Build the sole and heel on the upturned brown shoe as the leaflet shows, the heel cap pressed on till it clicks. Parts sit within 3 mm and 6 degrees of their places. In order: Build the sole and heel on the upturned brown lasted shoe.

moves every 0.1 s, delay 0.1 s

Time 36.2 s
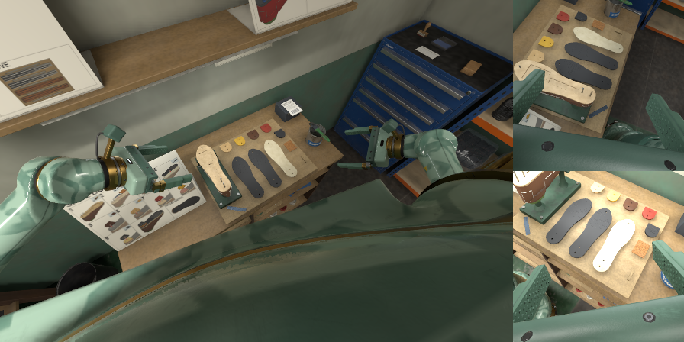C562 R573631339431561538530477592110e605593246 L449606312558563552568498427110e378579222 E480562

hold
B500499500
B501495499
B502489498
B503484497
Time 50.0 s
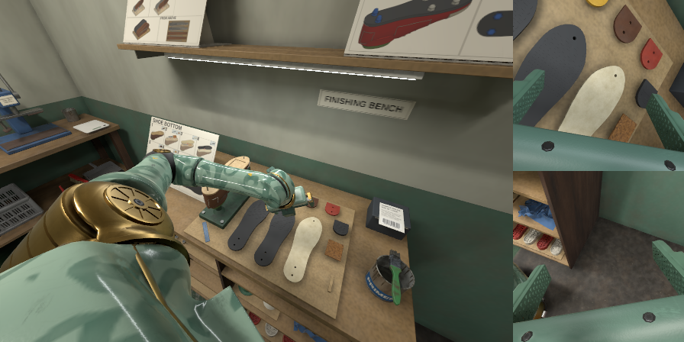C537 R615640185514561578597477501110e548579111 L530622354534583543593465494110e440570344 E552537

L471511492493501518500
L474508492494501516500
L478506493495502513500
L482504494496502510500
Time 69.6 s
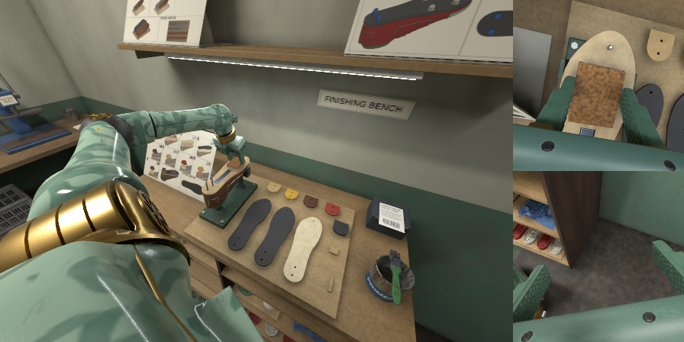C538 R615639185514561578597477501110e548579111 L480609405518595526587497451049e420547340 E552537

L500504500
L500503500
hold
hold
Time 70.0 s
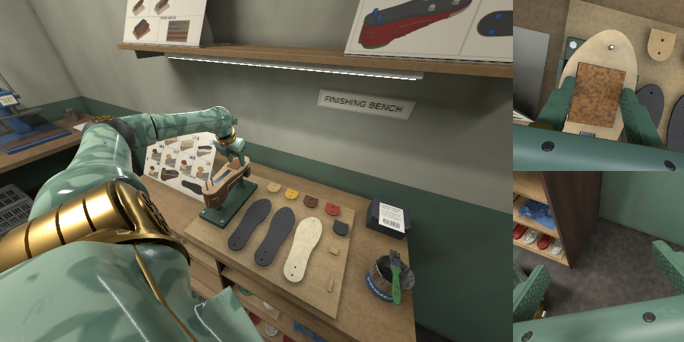C537 R615639185514561578597477501110e548579111 L480610405519595526587496451049e420548340 E552537

L500500499500500500511
hold
hold
hold
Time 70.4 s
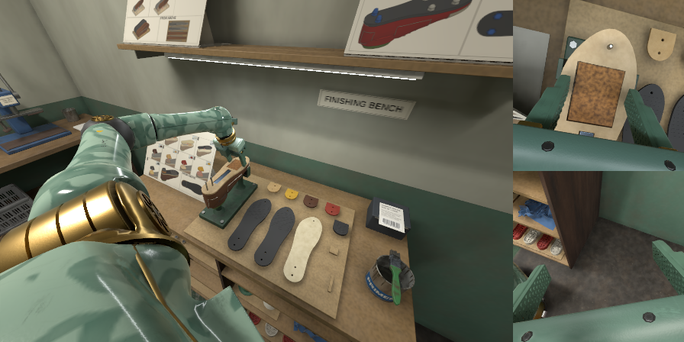C537 R615640185514561578597477501110e548579111 L480610405519595526587496451060e420548340 E552537

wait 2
L501493498
L504485494
L512480483
L520481471
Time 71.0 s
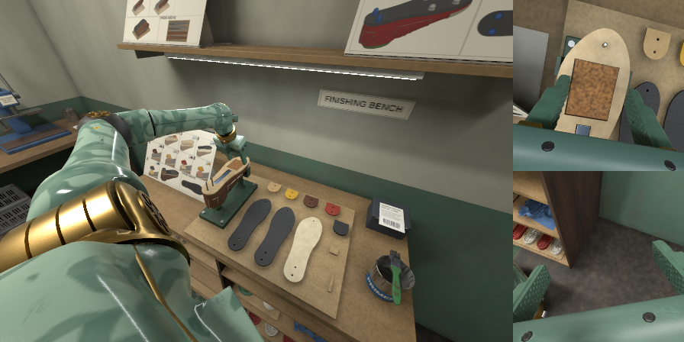C538 R615639185514561578597477501110e548579111 L483605402519595526587496451060e419543340 E552537

L525488462
L529496458499500500516
L530504457499500501500
L530509457
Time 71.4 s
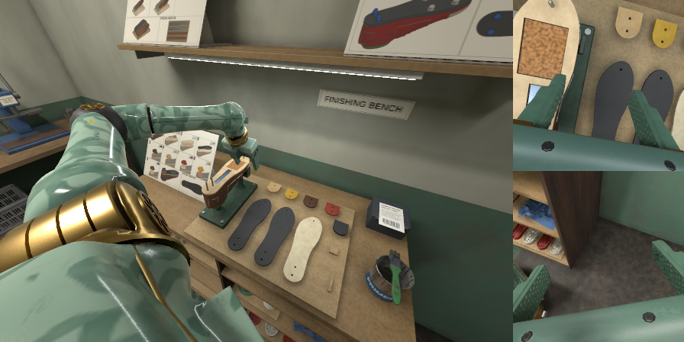C537 R615640185514561578597477501110e548579111 L495603384518595526587497451076e419545340 E552537

L529513458
L528516459
L529518458500500501500
L528519459
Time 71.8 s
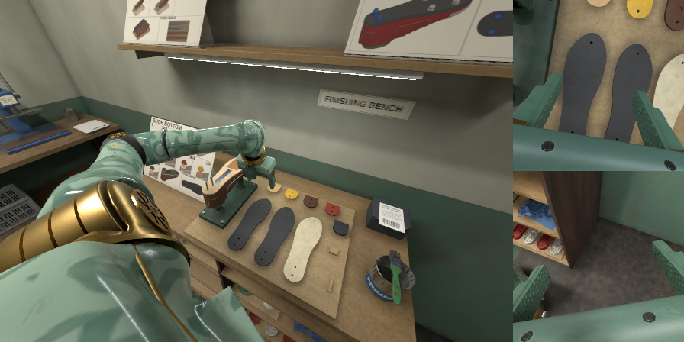C537 R615639185514561578597477501110e548579111 L506608368517595526587498451076e424558341 E552537

L528520460
L528521459499500500500
L527520460499500501500
L527520460
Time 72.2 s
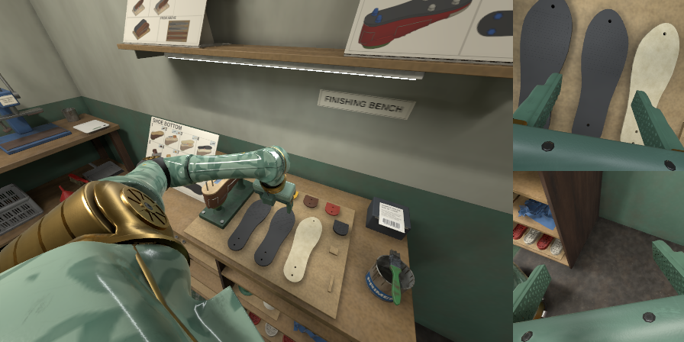C537 R615639185514561578597477501110e548579111 L520618348516595526587499451076e440577341 E552537

L527522461e534532490
L526524462e533532486
L522528466
L519530472500500500500
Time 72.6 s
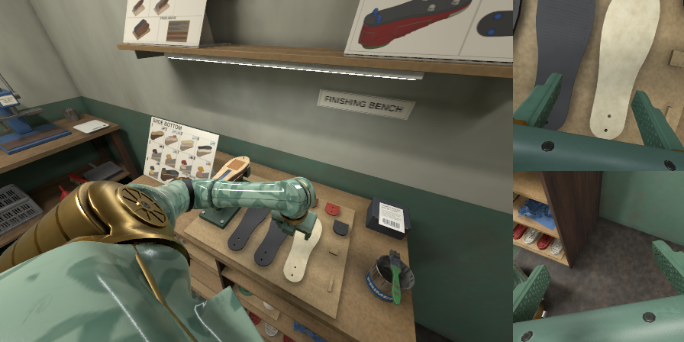C537 R615640185514561578597477501110e548579111 L531629332515595525587499451076e453590336 E552537

L511527483
L504519493
L501510498
hold
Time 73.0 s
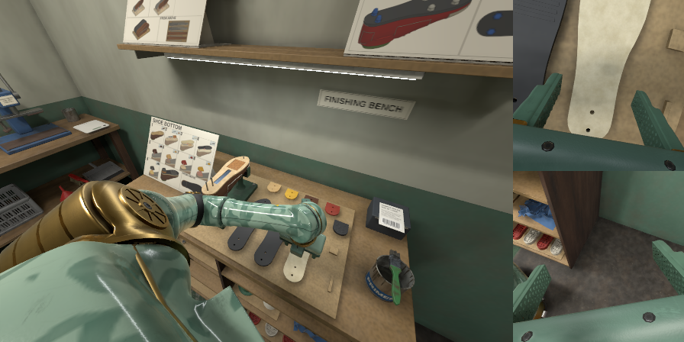C538 R615639185514561578597477501110e548579111 L534638327515595526587499451076e456596331 E552537

hold
hold
L499500500
L499501500
L500506500
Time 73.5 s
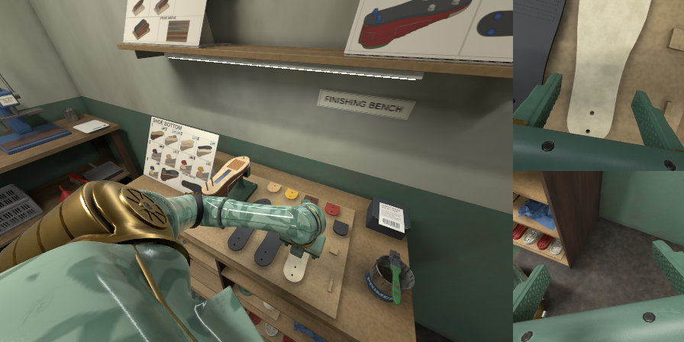C537 R615640185514561578597477501110e548579111 L534638327515595526587499451076e456596331 E552537

L500512500
L500518499
L499521499
L499516500
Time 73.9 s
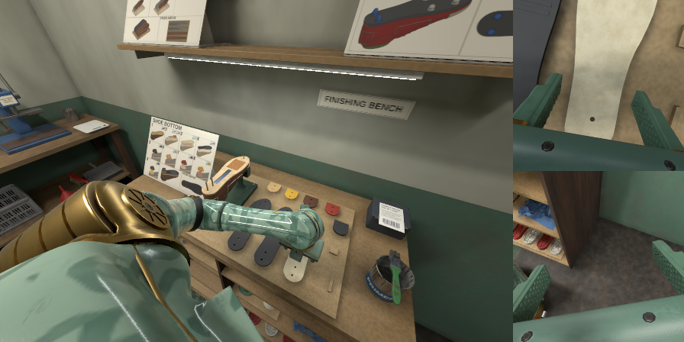C537 R615640185514561578597477501110e548579111 L534645327515596525587499451076e455598329 E552537

L500509500
L500504499
hold
L500500500
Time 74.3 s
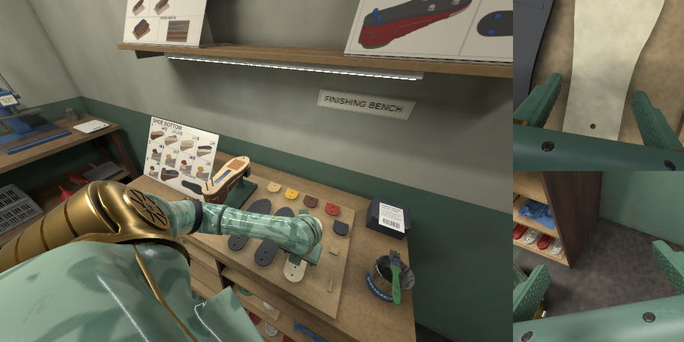C537 R615640185514561578597477501110e548579111 L534648327515595525587499451076e455598329 E552537

L500500501500500500469
hold
hold
hold
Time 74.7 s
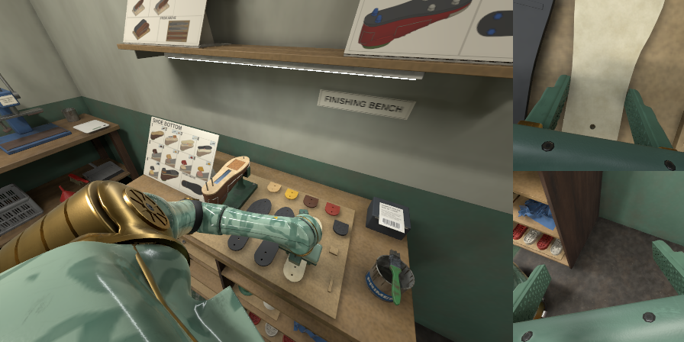C537 R615640185514561578597477501110e548579111 L534648327515595525587499451059e455598329 E552537

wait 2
L498492501
L495482503
L489472509
L481465515e484481514
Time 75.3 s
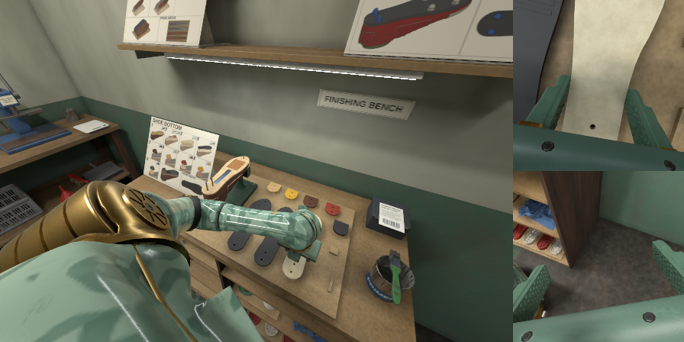C537 R615640185514561578597477501110e548579111 L532641329516595526587499451059e453595332 E552537

L474463520
L470465523
L467466526
L466467527500500501500
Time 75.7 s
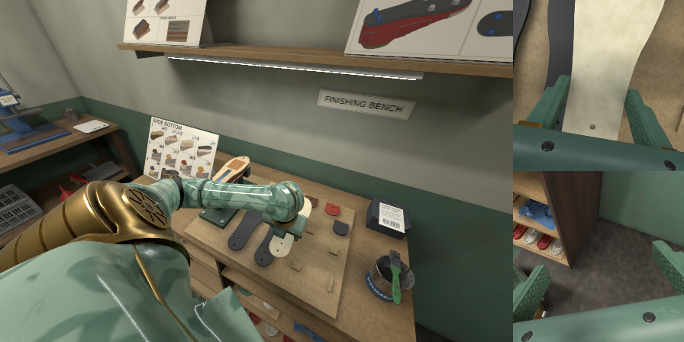C538 R615640185514561578597477501110e548579111 L519626338516595525587499451059e440581339 E552537

L465468527
L464469528
L464468528
L465469528
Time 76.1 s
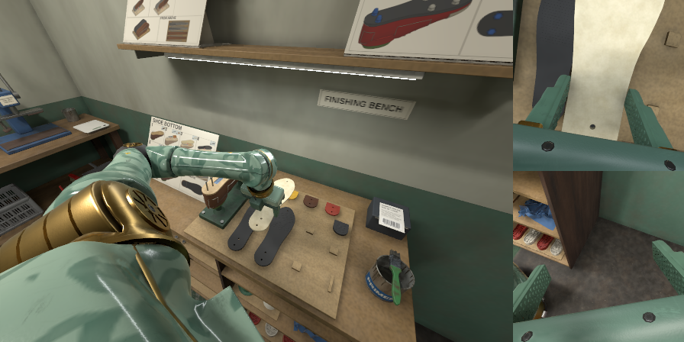C538 R615639185514561578597477501110e548579111 L504612351515596525587499451059e423557341 E552537

L466470527
L466470527
L465470528
L463472530
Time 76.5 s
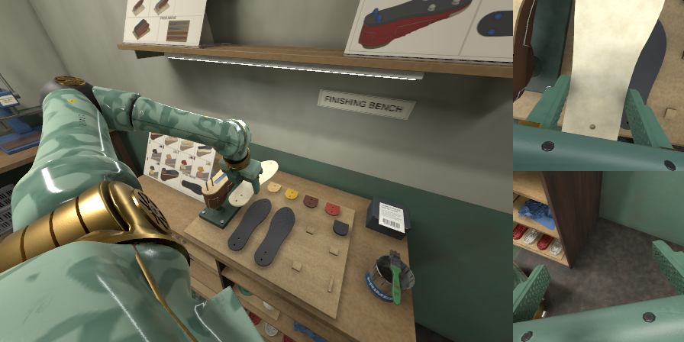C537 R615640185514561578597477501110e548579111 L489600363515596525587499451059e415521333 E552537

L461478531
L461486531
L462498530
L466509526
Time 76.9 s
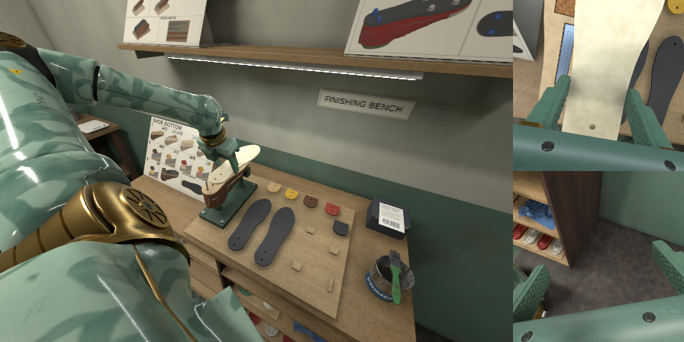C537 R615640185514561578597477501110e548579111 L474593375515596525587499451059e410513325 E552537

L478515517
L489515508501500501500
L497509502
L499503500
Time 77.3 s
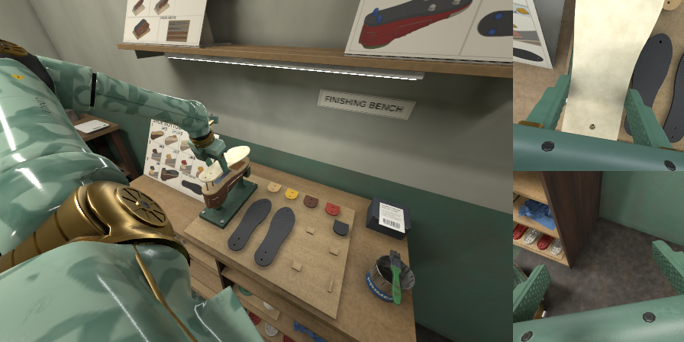C538 R615639185514561578597477501110e548579111 L466600381514596525587500451059e409515324 E552537

hold
hold
hold
L501500498501499499500
L500502497501499498500
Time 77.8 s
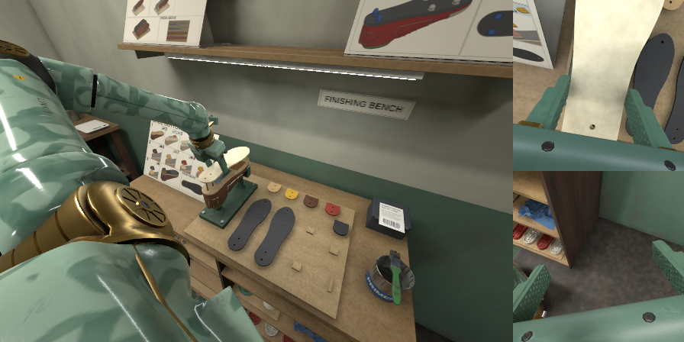C538 R615640185514561578597477501110e548579111 L466600381514596526587500451059e408515324 E552537

L499502497
L500502498
L501502500
L500503500
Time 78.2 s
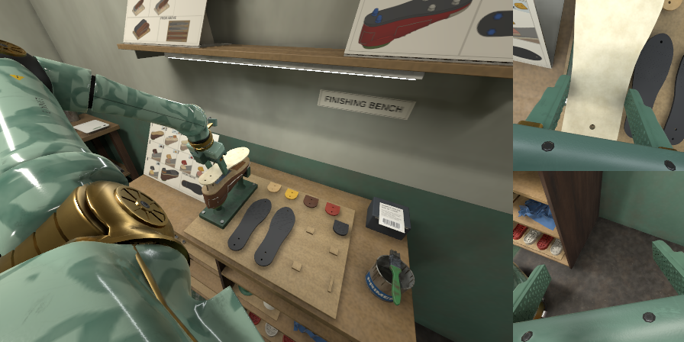C537 R615639185514561578597477501110e548579111 L466601380516595526588499452059e408514324 E552537

L500503500
L500504500
L500504500
L500504500
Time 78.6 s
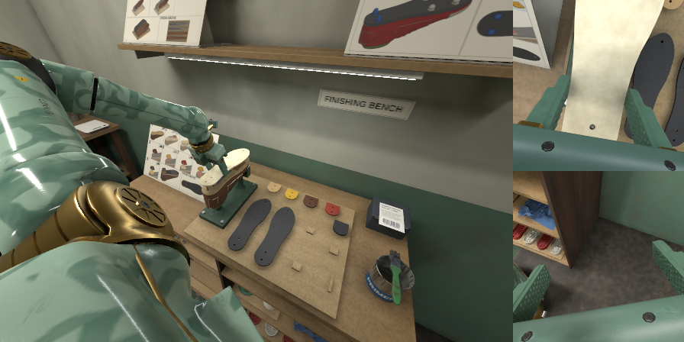C538 R615640185514561578597477501110e548579111 L466603380516595526588499452059e408516325 E552537

L500505499
L499505499
L499505500
L500505500
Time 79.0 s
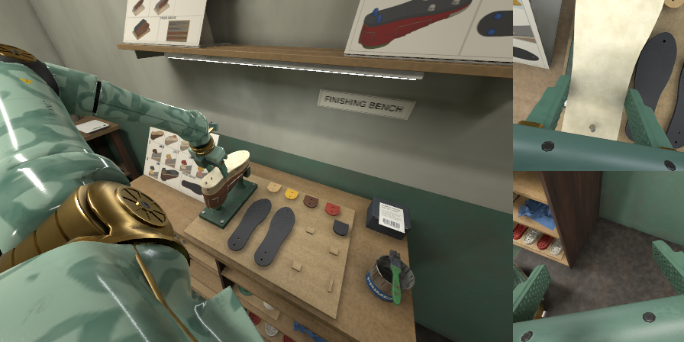C538 R615640185514561578597477501110e548579111 L466605380516595526588499452059e409516325 E552537

L500504500
L500504500
L500504500
L500504500
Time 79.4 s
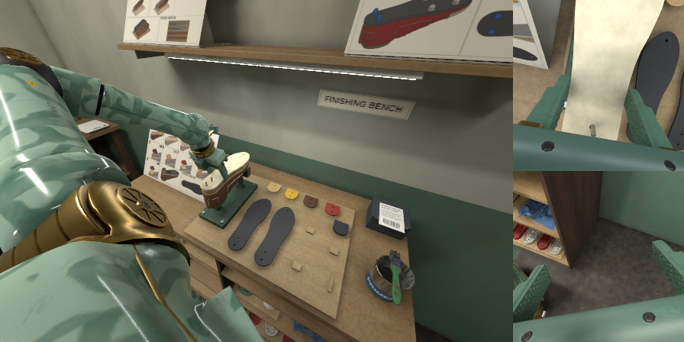C538 R615640185514561578597477501110e548579111 L466607380516595526588499452059e409518326 E552537

L500504500
L500505500
L500505500
L499504500
